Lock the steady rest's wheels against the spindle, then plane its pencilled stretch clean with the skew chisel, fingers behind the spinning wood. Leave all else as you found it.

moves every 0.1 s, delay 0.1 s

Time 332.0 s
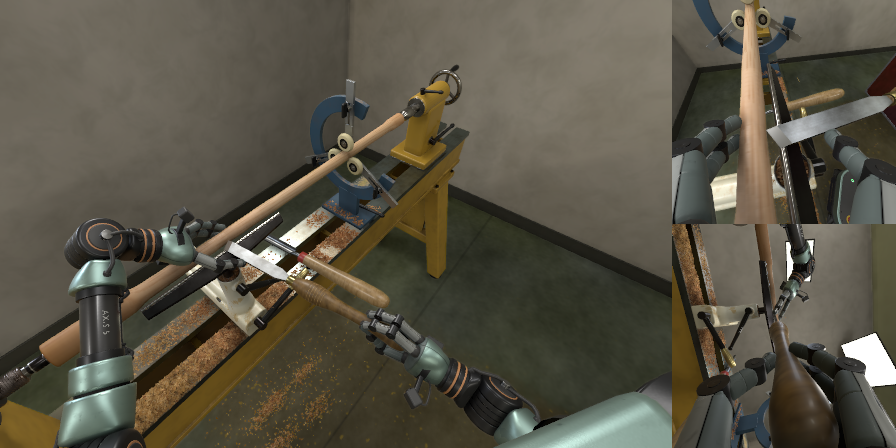C546 R514635313416485552516401498012t500485643i512513645m488516645e594614215 L440630356561562550560505421090t500554646i512446647m488447647e426619255 E483546

R504499497 L503502499
hold
Lm500505500
Li500505500
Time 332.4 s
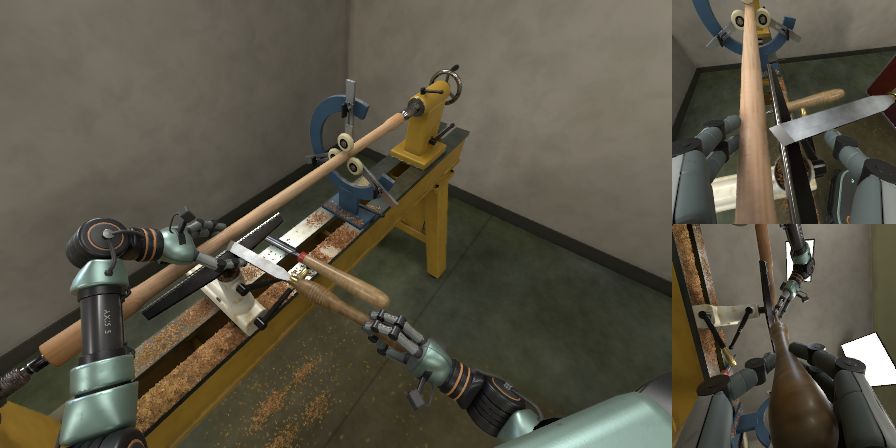C546 R515635312416485552516401498012t500485643i512513645m488516645e596613215 L440630356561562550560505420090t500554646i512446647m488447647e427619255 E483546

hold
hold
Li500505500
L501503498
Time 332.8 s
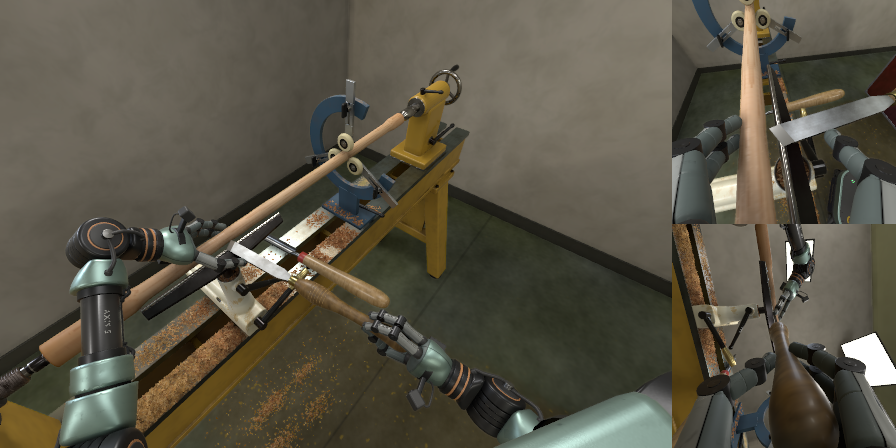C546 R515635312416485552516401498012t500485643i512513645m488516645e596613215 L440629356561562550560505421090t500554646i512447646m488447646e427619255 E483546

hold
hold
Li500503501
hold
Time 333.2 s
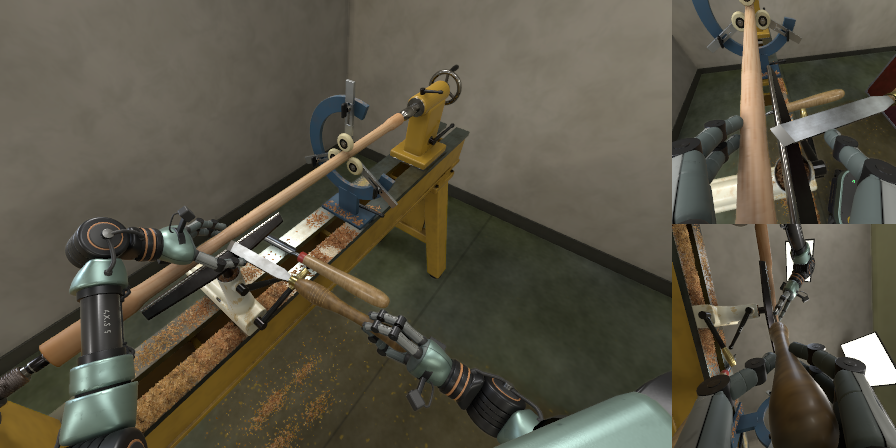C546 R515635312416485552516401498012t500485643i512513645m488516645e595613215 L440629356561561550560506420089t500554646i512448646m488446646e427619255 E483546

Lm500506501
Li500503501
Li500503501m500507501
hold
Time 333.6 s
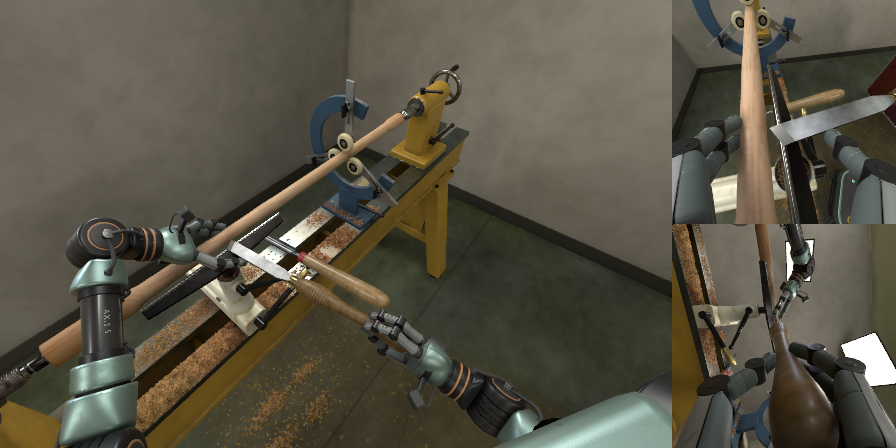C546 R515635312416485552516401498012t500485643i512513645m488516645e595613215 L440629356561562550560505420090t500554646i512447646m488447647e427619255 E483546

hold
hold
Lm500506500
hold
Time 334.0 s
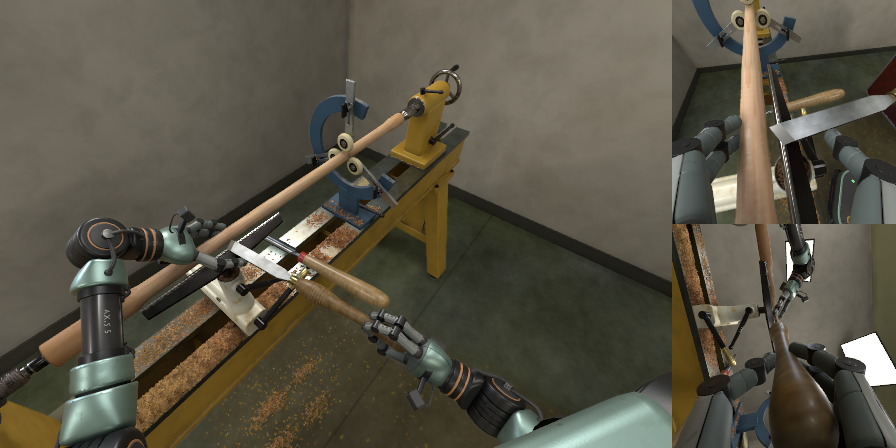C546 R515635312416485552516401498012t500485643i512513645m488516645e596613215 L440630356561562550560505420090t500554646i512446647m488447647e427619255 E483546

hold
hold
Li500505501
hold
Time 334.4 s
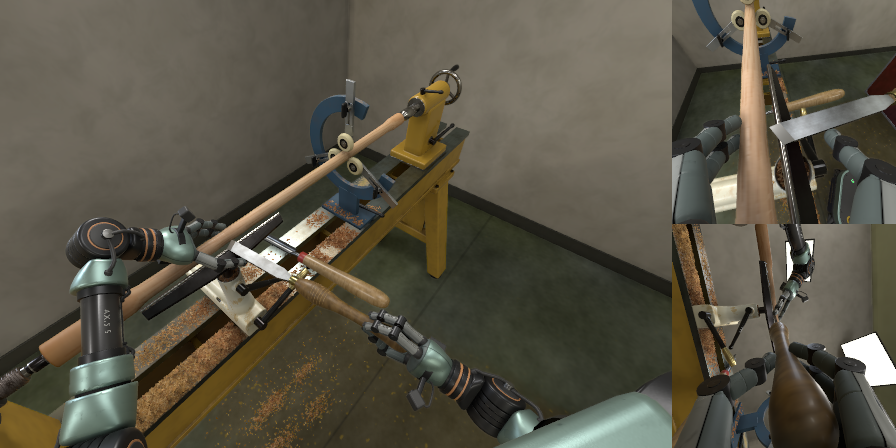C546 R515635312416485552516401498012t500485643i512513645m488516645e596613215 L440630356561562550560505420090t500554646i512446647m488447646e427619255 E483546

hold
hold
hold
hold
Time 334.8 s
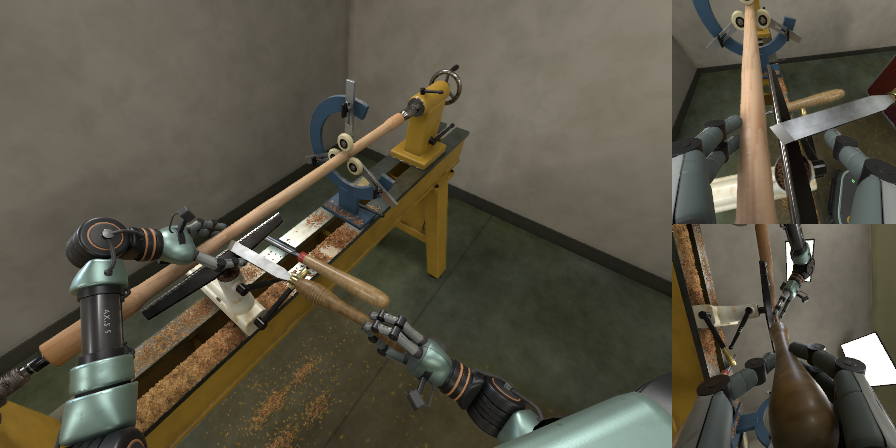C546 R515635312416485552516401498012t500485643i512513645m488516645e595613215 L440629356561562550560505421090t500554646i512447647m488447646e427619255 E483546

hold
hold
hold
hold
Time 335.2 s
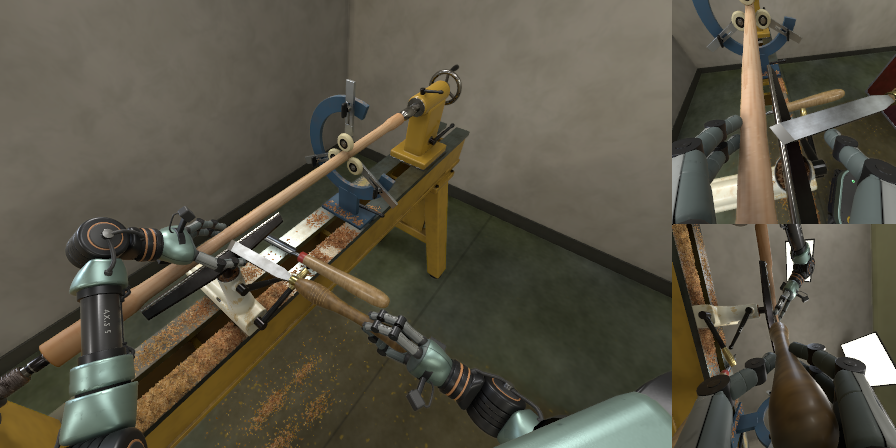C546 R515635312416485552516401498012t500485643i512513645m488516645e595613215 L440629356561562550560505421089t500554646i512447647m488447646e427619255 E483546

hold
Lm500505501
hold
hold
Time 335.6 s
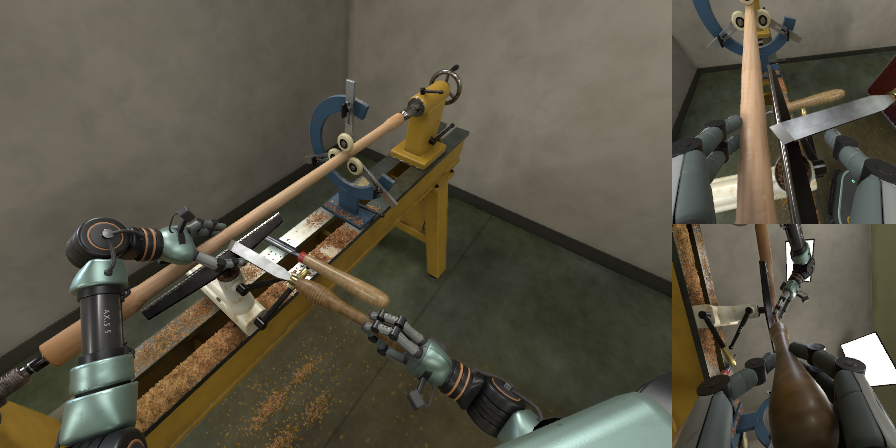C546 R515635312416485552516401498012t500485643i512513645m488516645e595613215 L440629356561562550560505420090t500554646i512447647m488447646e427619255 E483546

Li500504500m500506501
hold
hold
hold
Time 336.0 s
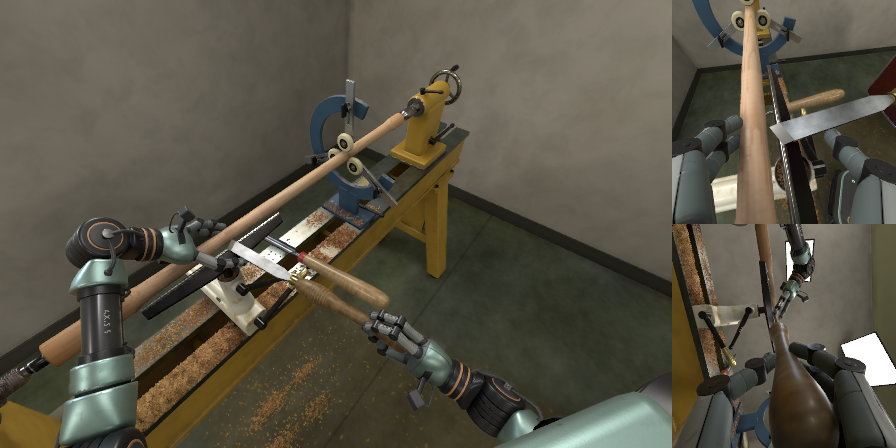C546 R515635312416485552516401498012t500485643i512513645m488516645e595613215 L440629356561562550560505420089t500554646i512448646m488447647e427619255 E483546

hold
hold
Li500503501
hold
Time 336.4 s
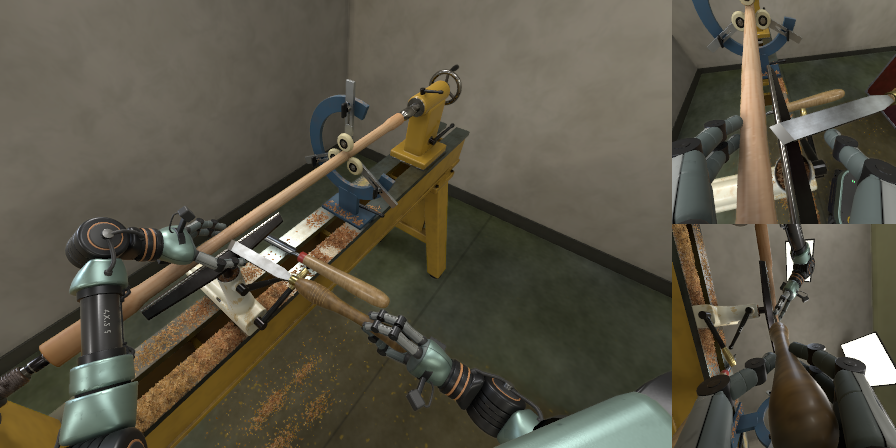C546 R515635312416485552516401498012t500485643i512513645m488516645e595613215 L440629356561562550560505420089t500554646i512448646m488447647e427619255 E483546

Lm500506500
hold
hold
hold
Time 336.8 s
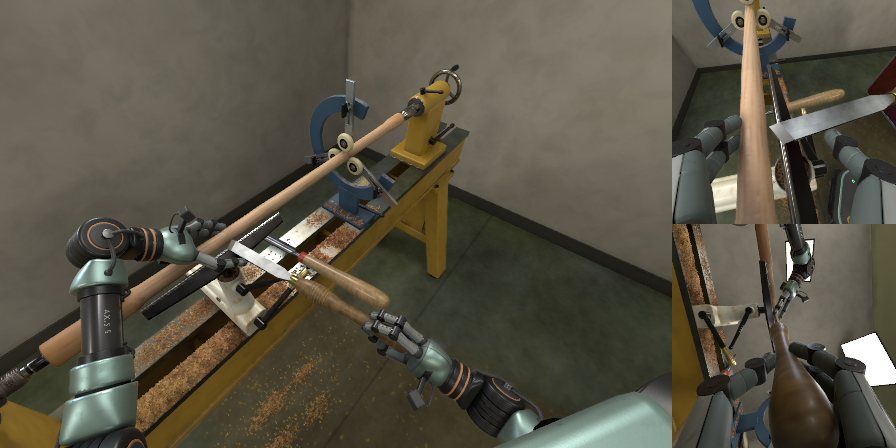C546 R515635312416485552516401498012t500485643i512513645m488516645e595613215 L440629356561562550560505420090t500554646i512447647m488447647e427619255 E483546

hold
hold
hold
hold
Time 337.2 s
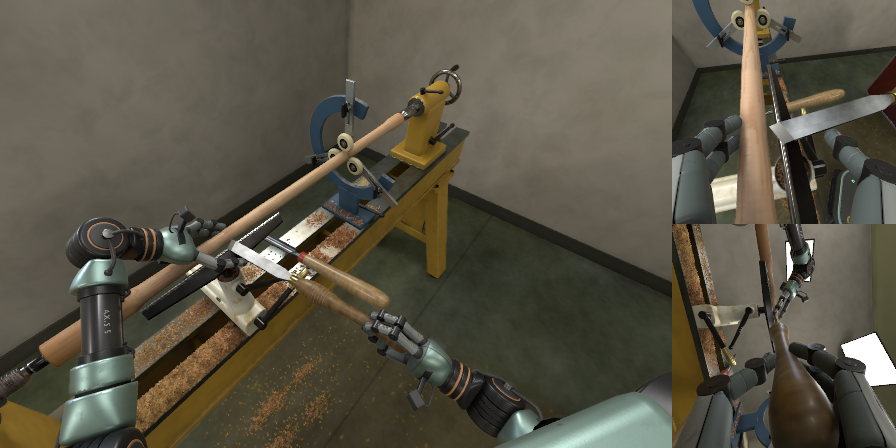C546 R515635312416485552516401498012t500485643i512513645m488516645e595613215 L440629356561562550560505420090t500554646i512447647m488447647e427619255 E483546

hold
hold
hold
hold
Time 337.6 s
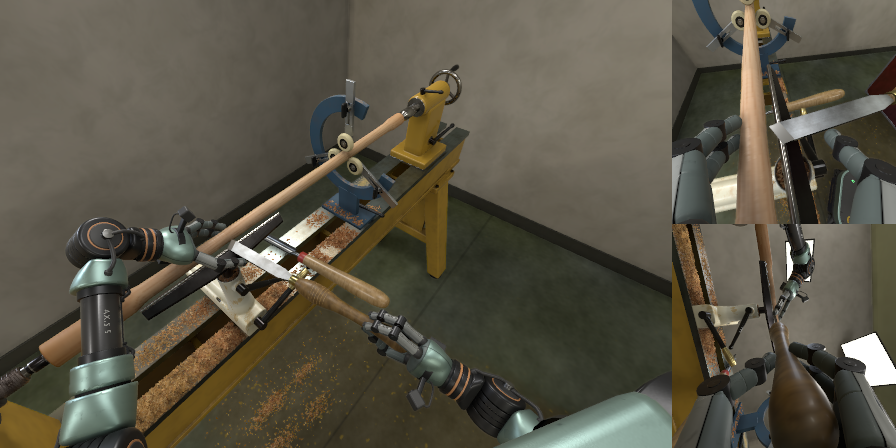C546 R515635312416485552516401498012t500485643i512513645m488516645e595613215 L440629356561562550560505420090t500554646i512447647m488447647e427619255 E483546

hold
hold
hold
Li500505501
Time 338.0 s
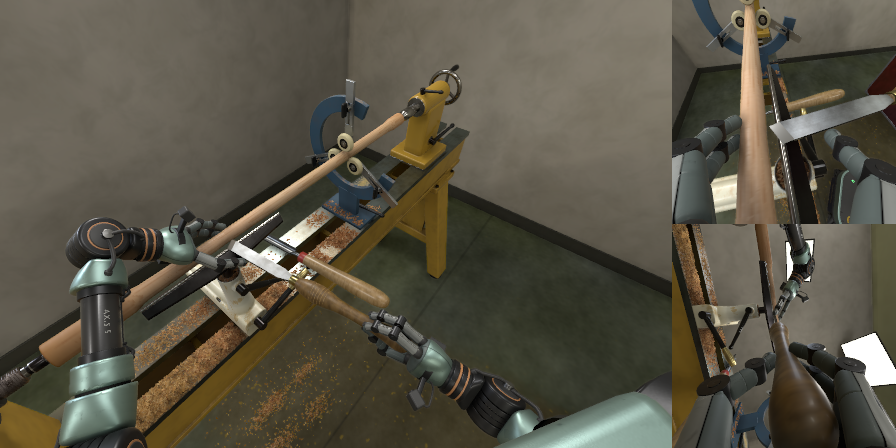C546 R515635312416485552516401498012t500485643i512513645m488516645e595613215 L440629356561562550560505420090t500554646i512447647m488447647e427619255 E483546

hold
hold
hold
hold
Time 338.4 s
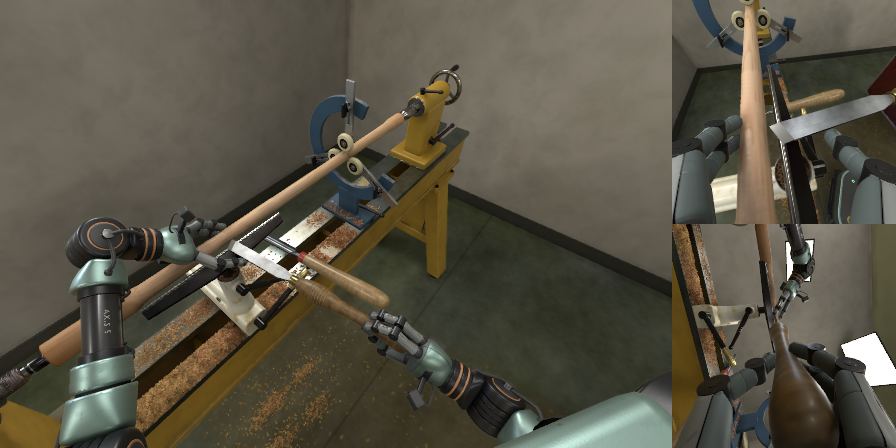C546 R515635312416485552516401498012t500485643i512513645m488516645e595613215 L440629356561562550560505420090t500554646i512447647m488447646e427619255 E483546

hold
hold
hold
hold
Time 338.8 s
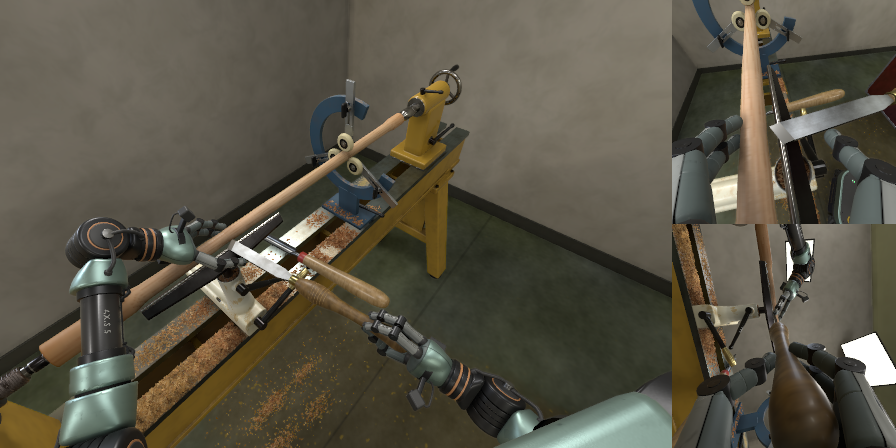C546 R515635312416485552516401498012t500485643i512513645m488516645e595613215 L440629356561562550560505420089t500554646i512447647m488447646e427619255 E483546

hold
hold
hold
Li500504500
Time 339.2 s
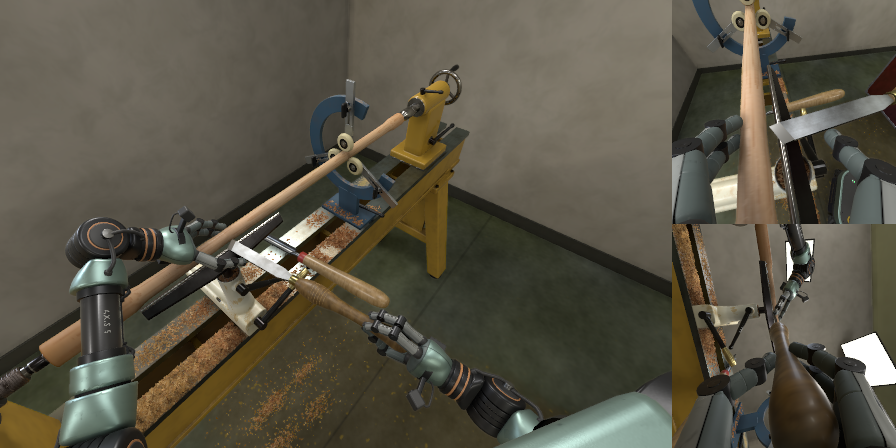C546 R515635312416485552516401498012t500485643i512513645m488516645e595613215 L440629356561562550560505420089t500554646i512447647m488447646e427619255 E483546

hold
Li500503500
Lm500506501
hold
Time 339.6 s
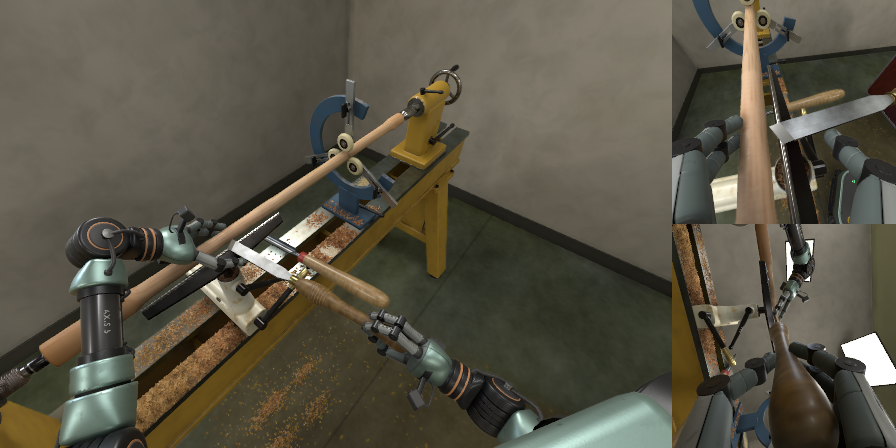C546 R515635312416485552516401498012t500485643i512513645m488516645e595613215 L440629356561562550560505420089t500554646i512448646m488447646e427619255 E483546

hold
Li500503501
hold
Li500503501
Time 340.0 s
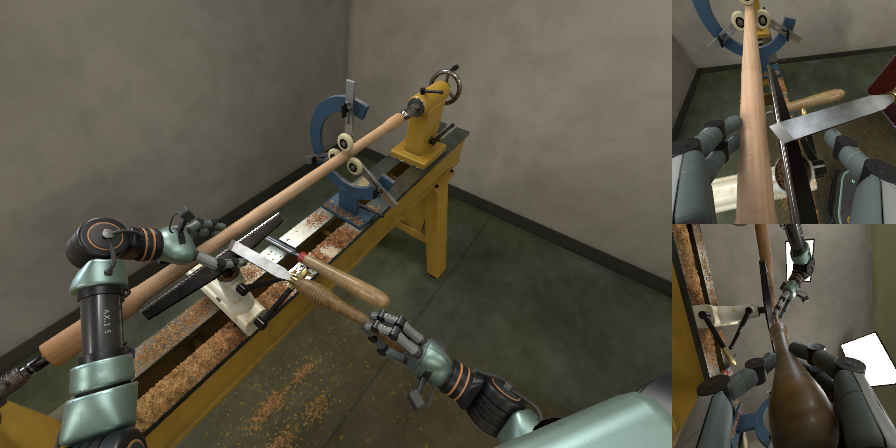C546 R515635312416485552516401498012t500485643i512513645m488516645e595613215 L440629356561562550560505420090t500554646i512447646m488447647e427619255 E483546

hold
hold
hold
hold
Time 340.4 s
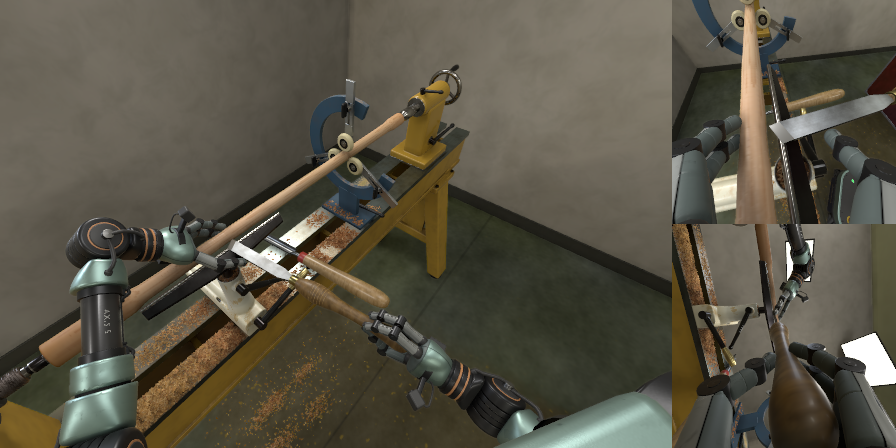C546 R515635312416485552516401498012t500485643i512513645m488516645e595613215 L440629356561562550560505420090t500554646i512446646m488447647e427619255 E483546

hold
hold
hold
hold
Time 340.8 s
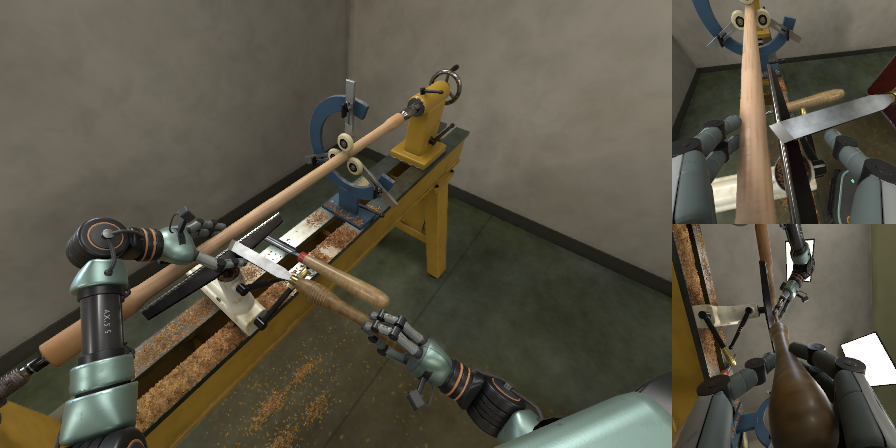C546 R515635312416485552516401498012t500485643i512513645m488516645e595613215 L440629356561562550560505420090t500554646i512446646m488447647e427619255 E483546

Li500505501
Lm500506500
hold
hold
